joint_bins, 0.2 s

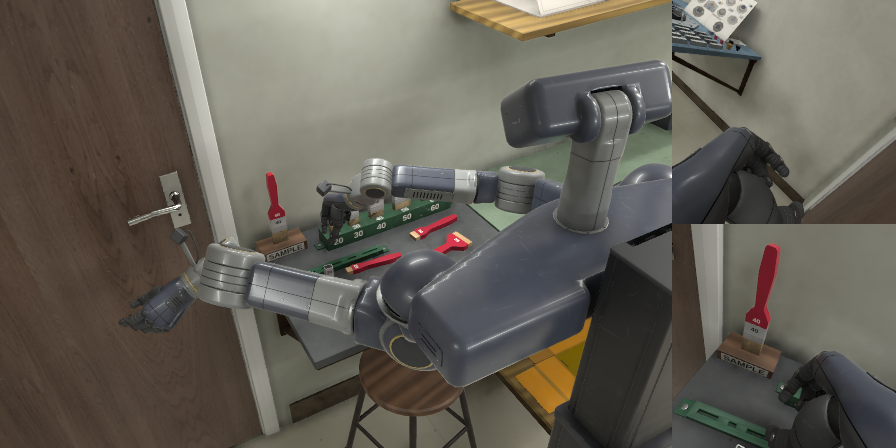R joints -4 76 -73 59 42 -66 73, 624 132 108, 1 32 -95, 100 -5 -1, 16, tips 15 25 125, 15 68 126, 7 44 74, -10 40 66, -22 39 60. L joints 43 93 -131 57 49 -82 -164, 577 607 119, 58 68 -44, 77 -63 4, 18, tips 15 -24 125, 16 -70 126, 6 -44 74, -10 -40 66, -21 -39 59. Torso joints 521. Base. Camera -401 527 959, 74 -30 -60, -42 -90 -7

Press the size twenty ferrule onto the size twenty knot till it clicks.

119 122 119 137 113 117 151 43 128 128 128 128 128 128 128 128 128 128 128 128 128 128 128 128 128 128 128 128 128 128 46 128 128 128 128 128 128 128 128 128 128 128 128 128 128 128 129 128 128 128
